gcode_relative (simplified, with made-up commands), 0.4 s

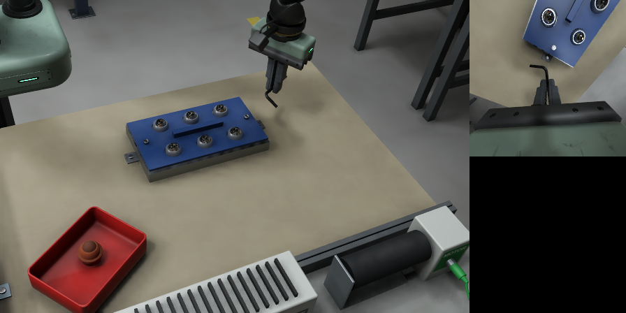R 438 540 82, -1 0 -100, -83 -56 0, 4. Camera 1154 51 751, -60 36 -71, 42 90 9

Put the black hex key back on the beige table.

G91 G1 X76.0 Y-2.0 Z-17.8 A0.0 B-0.2 C19.2 S0.5
